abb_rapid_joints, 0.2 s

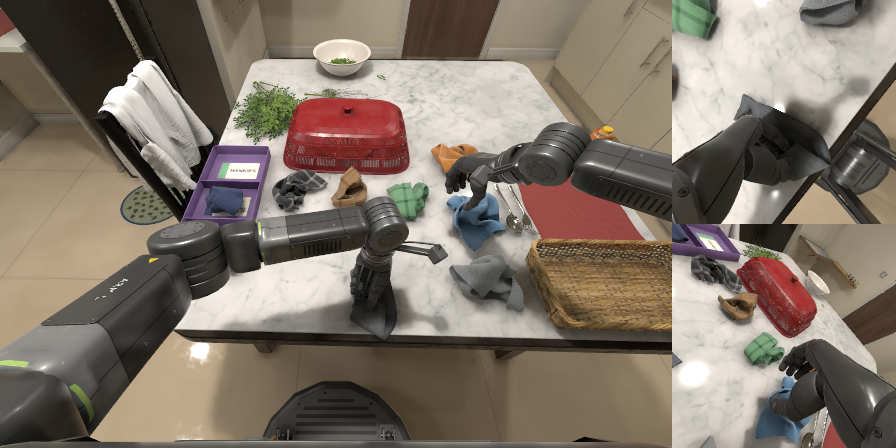R joints 86 62 -98 103 65 -45 32, 513 -273 160, 0 0 -100, 94 34 0, 40, tips 15 20 124, 21 74 125, 4 74 125, -12 75 122, -28 77 109. L joints 59 2 -85 80 62 -91 56, 321 -74 30, -63 25 -74, -69 27 67, 0, tips 17 -42 122, 21 -59 126, 4 -56 125, -13 -52 122, -28 -53 109. Torso joints 321. Base. Head 0 52. Camera 78 -2 644, 60 0 -80, 0 -100 0
T_ROB_R: MoveAbsJ [85.8,62.1,-98.2,103.4,65.3,-44.7,31.7], vmax, fine, tool0;
T_ROB_R: g_MoveTo 39.6;
T_ROB_R: Set_thumb [14.5,19.5,124.3];
T_ROB_R: Set_index [21.1,73.8,125.2];
T_ROB_R: Set_middle [3.9,74.4,125.1];
T_ROB_R: Set_ring [-12.3,74.9,121.8];
T_ROB_R: Set_little [-28.0,76.9,109.5];
T_ROB_L: MoveAbsJ [59.0,1.5,-85.3,80.0,62.0,-90.9,56.0], vmax, fine, tool0;
T_ROB_L: g_MoveTo 0.4;
T_ROB_L: Set_thumb [17.4,-42.3,122.4];
T_ROB_L: Set_index [21.3,-59.1,125.7];
T_ROB_L: Set_middle [4.2,-56.2,124.7];
T_ROB_L: Set_ring [-12.8,-51.5,121.5];
T_ROB_L: Set_little [-27.9,-53.2,109.1];
Set_torso [321.2];
Set_base [0.0,0.0,0.0];
Set_head [0.0,51.9];

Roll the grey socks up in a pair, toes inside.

T_ROB_R: MoveAbsJ [85.8,62.1,-98.2,103.4,65.3,-44.8,31.7], vmax, fine, tool0;
T_ROB_R: g_MoveTo 39.7;
T_ROB_R: Set_thumb [14.7,19.9,124.3];
T_ROB_R: Set_index [21.1,73.9,125.1];
T_ROB_R: Set_middle [3.9,74.5,125.1];
T_ROB_R: Set_ring [-12.3,75.0,121.7];
T_ROB_R: Set_little [-27.9,76.3,109.4];
T_ROB_L: MoveAbsJ [60.0,1.3,-86.2,79.1,63.0,-90.0,55.8], vmax, fine, tool0;
T_ROB_L: g_MoveTo 0.0;
T_ROB_L: Set_thumb [19.2,-67.2,109.9];
T_ROB_L: Set_index [19.9,-40.0,117.8];
T_ROB_L: Set_middle [4.6,-48.1,120.8];
T_ROB_L: Set_little [-27.8,-53.2,109.1];
Set_base [-0.2,0.2,0.0];
Set_head [-0.1,51.8];
